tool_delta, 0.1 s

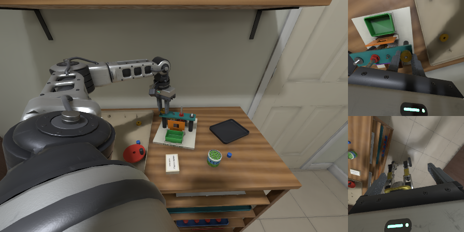R 365 130 -40, 0 100 0, 60 0 -80, 110. L -51 366 536, 0 100 0, -83 0 56, 29. Base. Head 53 37. Camera 495, 0 60 80, 100 0 0

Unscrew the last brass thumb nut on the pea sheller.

L501500500499500468471 E499500
